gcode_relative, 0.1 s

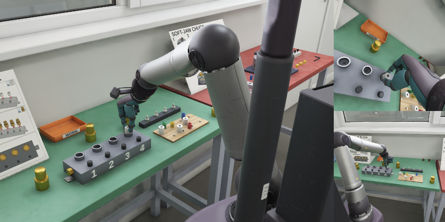R 546 119 73, -4 0 -100, 99 11 -4, 9, tips 16 29 124, 16 60 126, 7 45 65, -10 42 58, -22 41 53. Base. Camera -397 541 644, 77 -47 -44, -51 -86 2

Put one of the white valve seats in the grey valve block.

G91 G1 X0.2 Y0.3 Z-1.2 A0.0 B0.0 C0.0 S0.0
